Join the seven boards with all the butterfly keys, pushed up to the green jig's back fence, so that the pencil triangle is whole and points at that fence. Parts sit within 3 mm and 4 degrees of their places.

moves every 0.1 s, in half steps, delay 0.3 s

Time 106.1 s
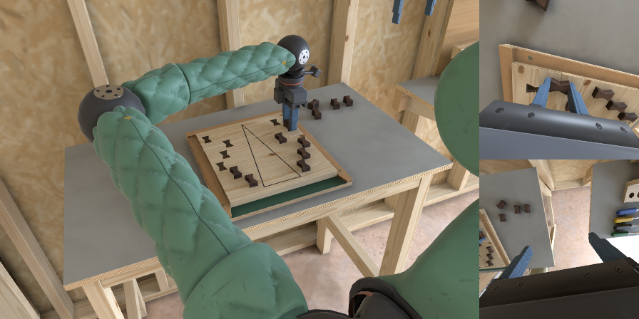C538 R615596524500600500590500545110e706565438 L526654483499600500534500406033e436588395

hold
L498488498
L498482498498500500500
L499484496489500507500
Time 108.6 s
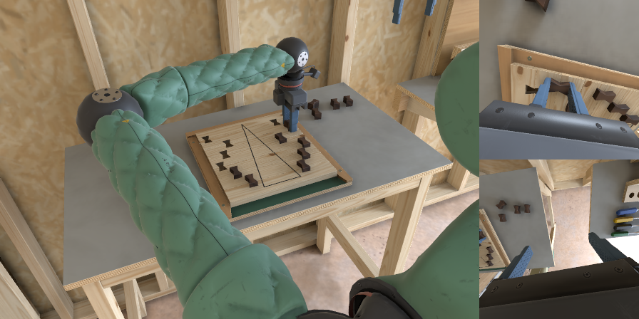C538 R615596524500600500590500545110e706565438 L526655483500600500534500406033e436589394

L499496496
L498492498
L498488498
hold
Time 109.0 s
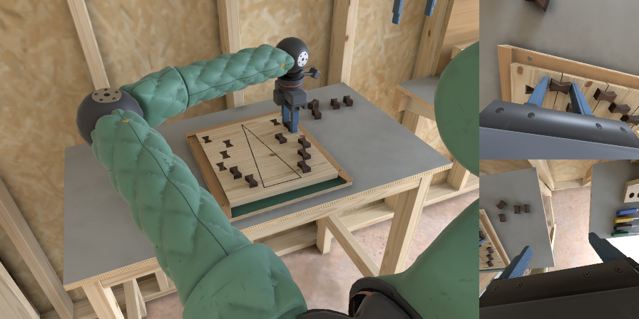C538 R615596524500600500590500545110e706565438 L526655483500600500534500406043e436589394

L501494496
hold
hold
L498484498
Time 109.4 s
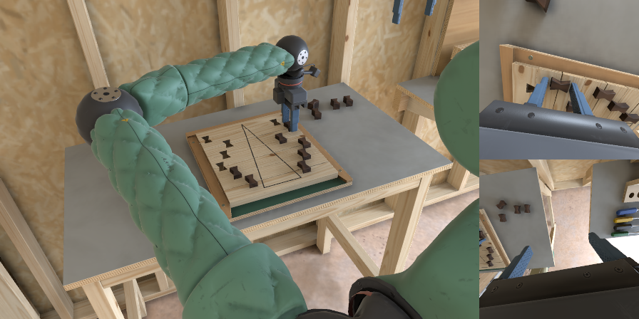C538 R615596524500600500590500545110e706565438 L526654483500600500534500406043e436589394

L499472496
L500468486e504488501
L502474468e495488493
L503482430
L506492394500500500503
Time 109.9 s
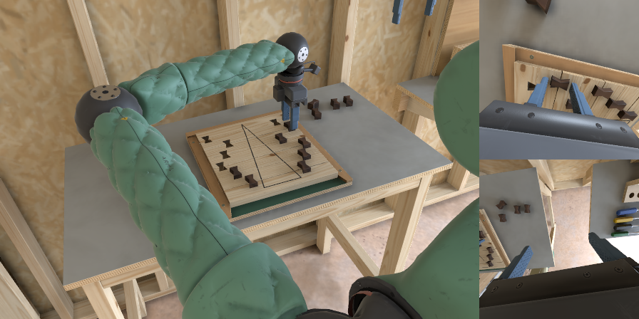C538 R615596524500600500590500545110e706565438 L526651483500600500534500406043e436587394

L506496376
L506498372
L508498372e460496463
L508498372e464494463
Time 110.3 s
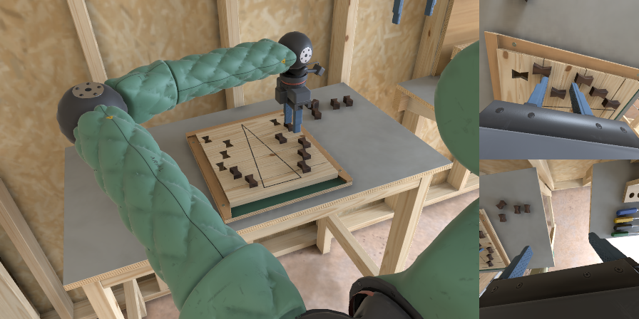C538 R615596524500600500590500545110e706565438 L527648472500600500534500406043e429584388

L508498372e468496466
L506500372e468498466
L506502372e472500468
L507508382e477504475
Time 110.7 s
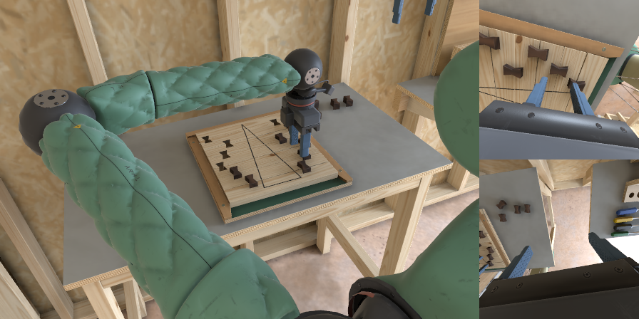C538 R615595524500600500590500545110e706565438 L528648445500600501534501406046e419581378

L506520424
L502534468
L499540494
L495532505
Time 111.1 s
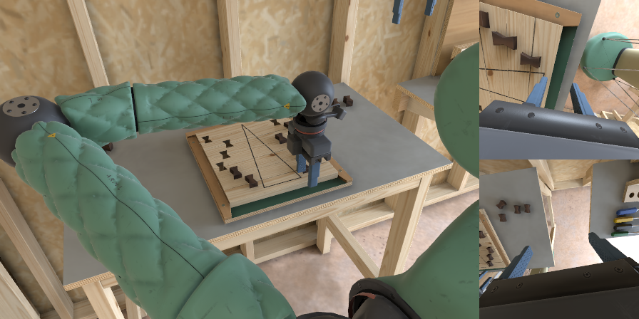C538 R615596524500600500590500545110e706565438 L530649416500600501534501406046e413579371

L495516509
L495504511
L495500511
L495498509
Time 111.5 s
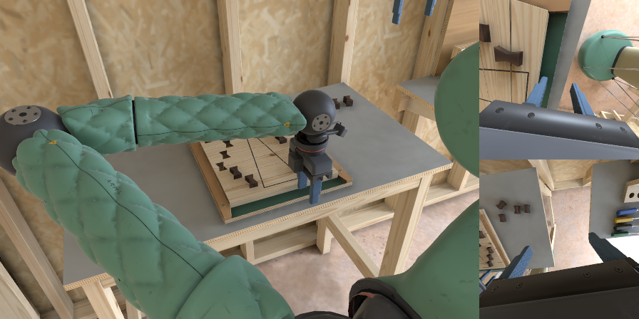C538 R615596524500600500590500545110e706565438 L529656412500600500534500406046e412584371

hold
L498498502
hold
hold
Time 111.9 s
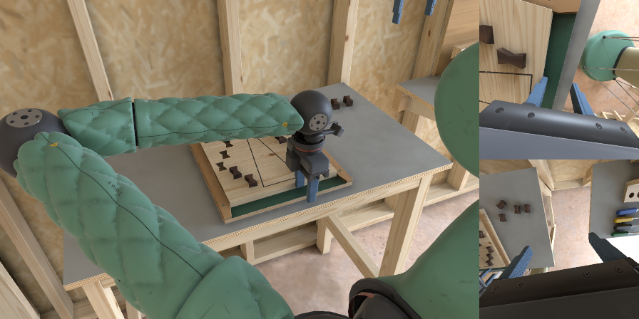C538 R615596524500600500590500545110e706565438 L528657415500600500534500406045e412585371

L501494496
L503486490
L503470492
L504458502
L517458538500502500500e527482526
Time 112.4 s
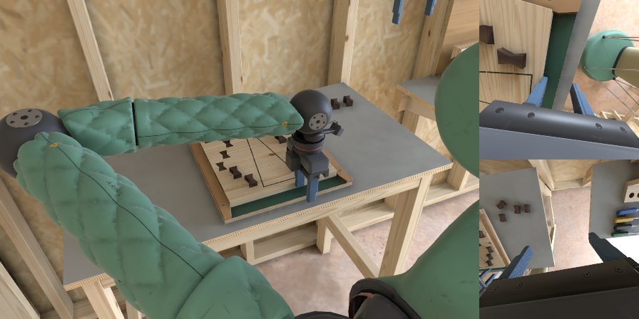C538 R615596524500600500590500545110e706565438 L529657415500600500534500406046e412585371

L535468577500506500500e546488550
L545484603500508500500e560502566
L550494613500508500500e569512573
L548498613502508500500e573516572
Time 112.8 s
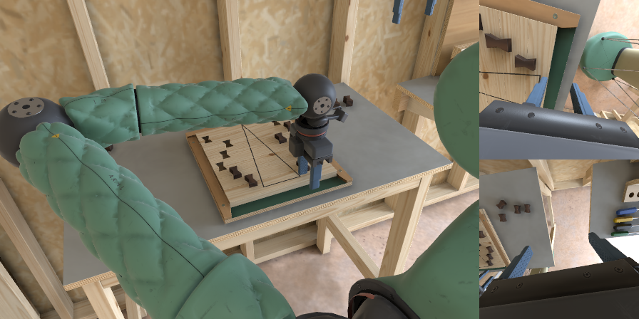C538 R615595524500600500590500545110e706565438 L532649420500600500533500406046e414581373

L548496613502506498500e574516568
L548496613502506498500
L548496613502508500500
L548498613502508500500
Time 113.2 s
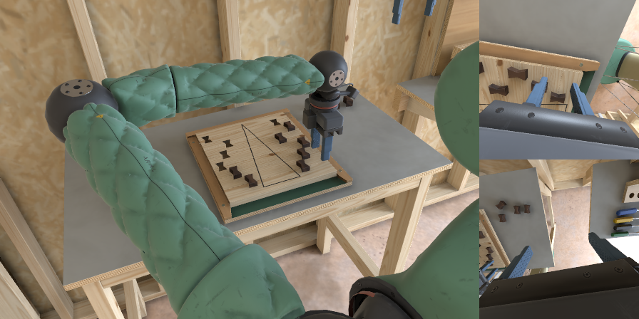C538 R615596524500600500590500545110e705565438 L541648442500600499528499404046e428581387

L550498615502508500500
L548498613502508500500
L548498613502508500500
L548496613504506499500
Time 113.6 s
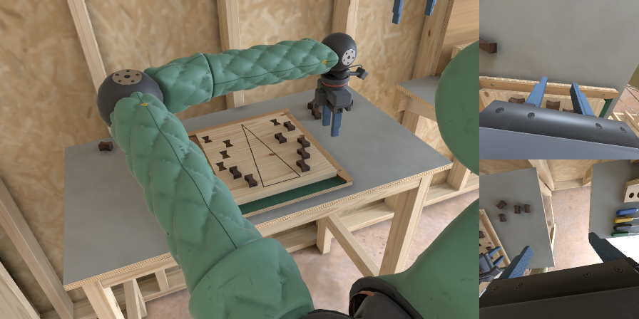C538 R615596524500600500590500545110e706565438 L553648470500600499523499403046e445583399

L548496611504506499500
L546498611502508500500
L548500611502508500500
L547500609504508501500
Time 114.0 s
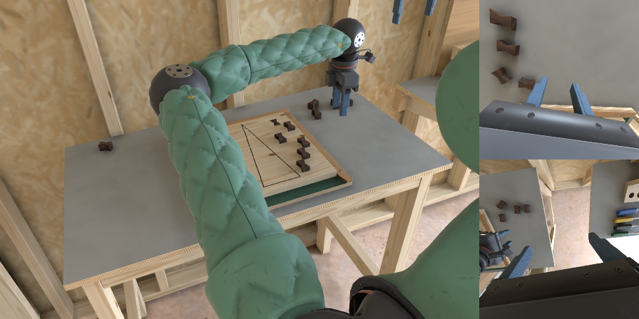C538 R615596524500600500590500545110e706565438 L564648495500600499517499402046e466587410

L542504600504506501500
L526520566502504500500
L509532525
L498520504
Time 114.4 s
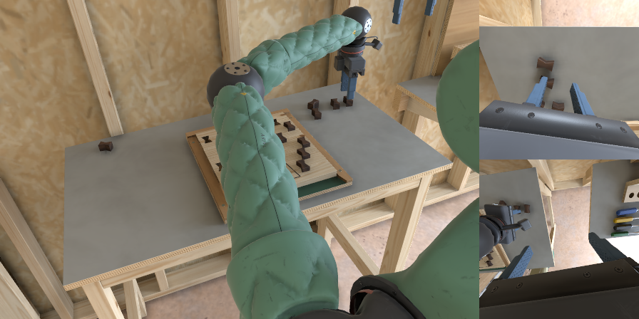C538 R615596524500600500590500545110e706565438 L575649519500600499511499401046e492591418

hold
hold
L500498498
L500500498
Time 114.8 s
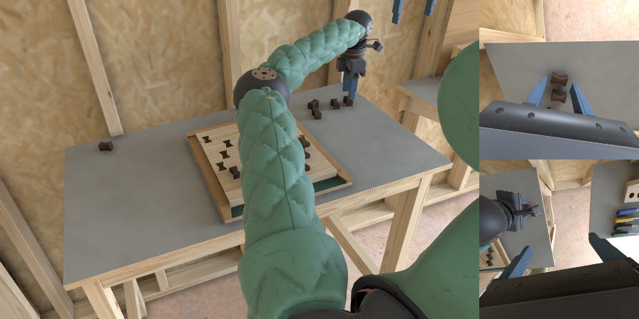C538 R615596524500600500590500545110e705565438 L577654525500600499510499401046e504595420

L500508498
L501516496502502500500
L501520496
L499520496500500500460
